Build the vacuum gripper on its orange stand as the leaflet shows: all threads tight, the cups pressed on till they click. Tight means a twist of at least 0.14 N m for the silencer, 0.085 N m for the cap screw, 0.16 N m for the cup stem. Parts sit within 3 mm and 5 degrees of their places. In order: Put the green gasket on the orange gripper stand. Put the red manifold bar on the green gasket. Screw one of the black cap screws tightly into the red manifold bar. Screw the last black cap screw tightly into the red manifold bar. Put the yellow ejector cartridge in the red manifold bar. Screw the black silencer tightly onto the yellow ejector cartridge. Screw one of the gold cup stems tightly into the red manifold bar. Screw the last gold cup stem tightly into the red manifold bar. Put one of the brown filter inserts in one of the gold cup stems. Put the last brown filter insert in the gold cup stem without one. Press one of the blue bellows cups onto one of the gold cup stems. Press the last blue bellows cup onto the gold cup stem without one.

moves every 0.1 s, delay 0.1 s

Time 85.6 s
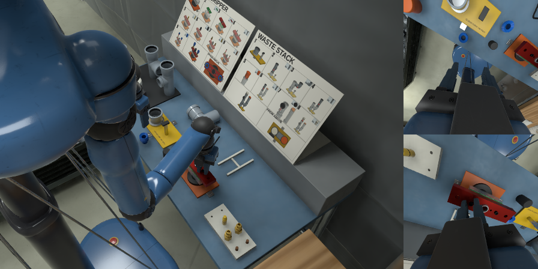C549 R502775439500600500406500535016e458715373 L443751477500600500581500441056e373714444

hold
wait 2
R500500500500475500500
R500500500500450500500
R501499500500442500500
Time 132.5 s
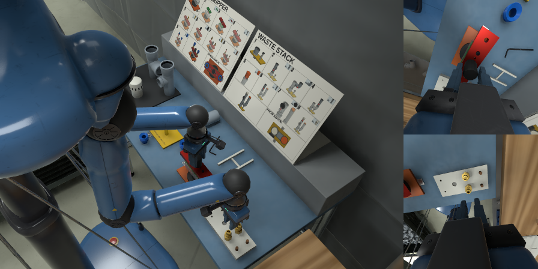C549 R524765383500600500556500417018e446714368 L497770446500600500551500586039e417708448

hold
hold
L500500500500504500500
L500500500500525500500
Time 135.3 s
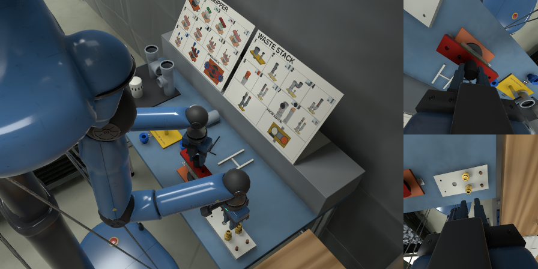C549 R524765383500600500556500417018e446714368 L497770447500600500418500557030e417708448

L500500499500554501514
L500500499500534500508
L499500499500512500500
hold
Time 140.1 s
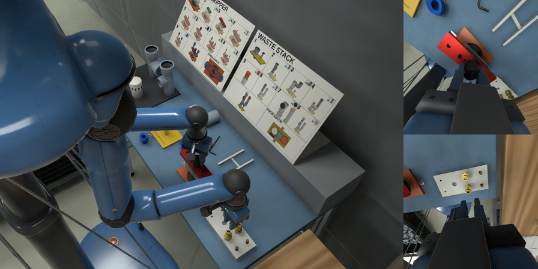C549 R524765383500600500556500417018e446714368 L497771446500600500582500443031e417708447

L500500500500558500500
L500500500500559500500
L500500500500559500500
L500500499500559500500
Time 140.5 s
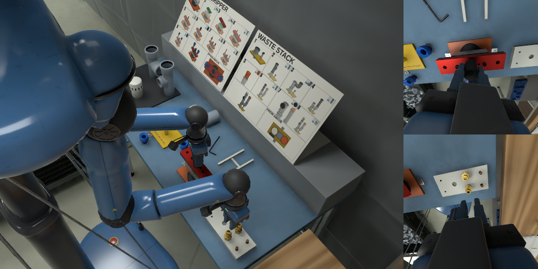C549 R524765383500600500556500417018e446714368 L497771446500600500507500400031e417708448

L500500499500559500500
L500500499500559500500
L500500499500559500500
L500500499500559500500
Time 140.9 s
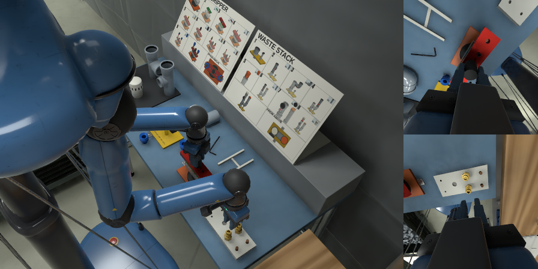C549 R524765383500600500556500417018e446714368 L497771446500600500434500424031e417708448

L500500499500559500500
L500500499500559500500
L500500499500559500500
L500500499500559500500
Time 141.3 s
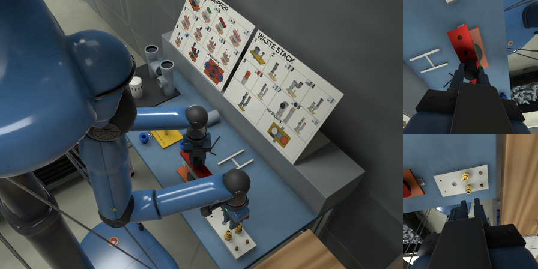C549 R524765383500600500556500417018e446714368 L497771447500600500400500504031e417708448

L500500499500559500500
L500500499500559500500
L500500499500559500500
L500500499500555500515
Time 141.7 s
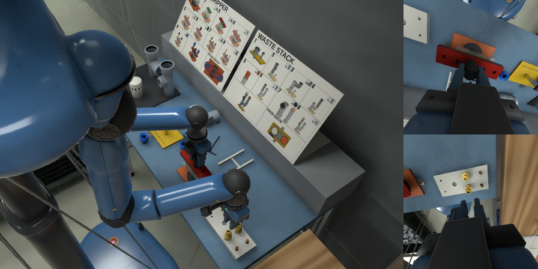C549 R524765383500600500556500417018e446714368 L497771446500600500441500581031e417708448

L500500499500534500508
hold
hold
L500500500500500500500
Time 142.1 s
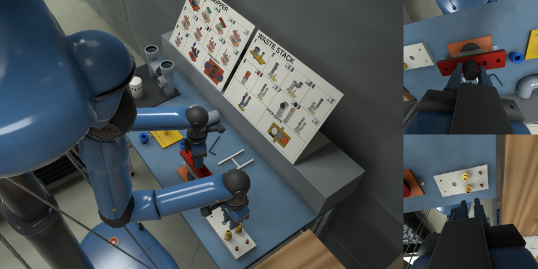C549 R524765383500600500556500417018e446714368 L497771446500600500478500598040e417708447

hold
hold
hold
L500499500500475500500
L500499500500451500500
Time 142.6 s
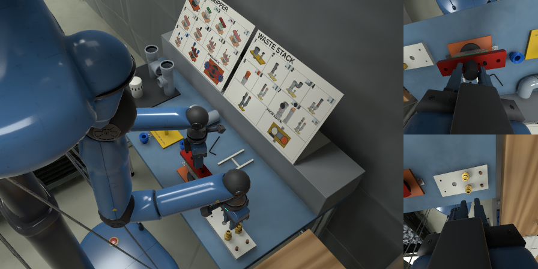C549 R524765383500600500556500417018e446714368 L497771446500600500474500596039e417708448

L500500500500443500500
L499500500500442500500
L499500500500441500500
L500500500500442500500
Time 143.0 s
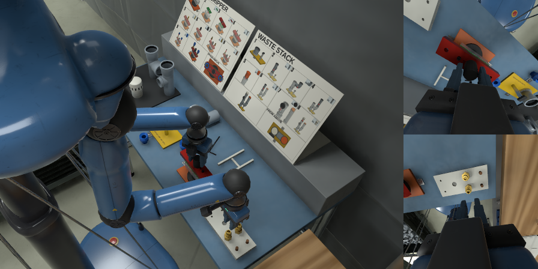C549 R524765383500600500556500417018e446714368 L497771446500600500405500532039e417708448

L500500500500442500500
L500500500500442501500
L500500500500442501500
L500499500500442500500
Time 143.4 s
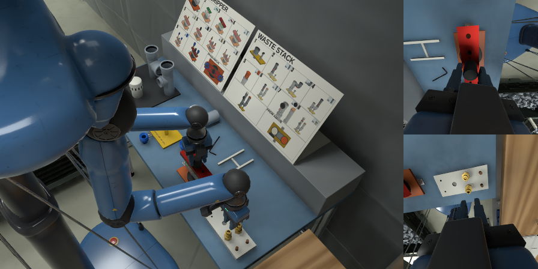C549 R524765383500600500556500417018e446714368 L497771446500600500410500456039e417708448

L500499500500442500500
L500500500500442500468
L500500500500442500500
L499500500500446500461
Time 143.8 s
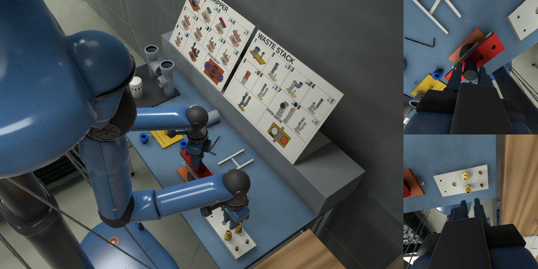C549 R524765383500600500556500417018e446714368 L497771446500600500477500403039e417708448

L500500500500466500500
hold
L500500499500498500500
L500500499500504500500
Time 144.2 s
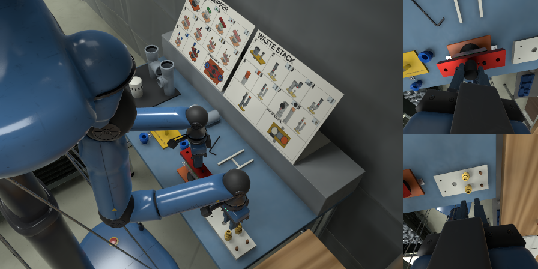C549 R524765383500600500556500417018e446714368 L497771446500600500518500402031e417708448

L500500499500525500500
L500500500500547500500
L500500500500556500500
L500500500500558500500
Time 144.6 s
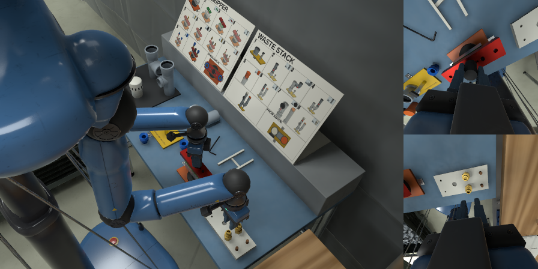C549 R524765383500600500556500417018e446714368 L497771446500600500471500404030e417708448

L500500500500558500500
L500500500500558500500
L500500500500558500500
L500500500500559500500
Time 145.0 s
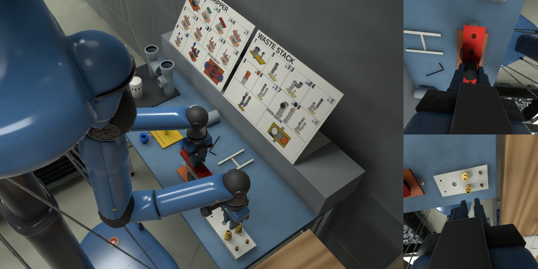C549 R524765383500600500556500417018e446714368 L497771446500600500408500462030e417708448

L500500500500559500500
L500500500500559500500
L500499500500559500500
L500499499500560500500
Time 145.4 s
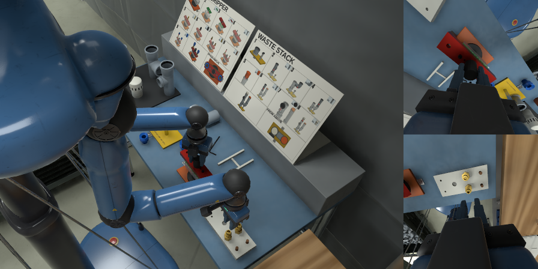C549 R524765383500600500556500417018e446714368 L497771446500600500417500556031e417708448

L500500499500560500500
L500500499500555500500
L501500500500535500500
L500500500500513500500
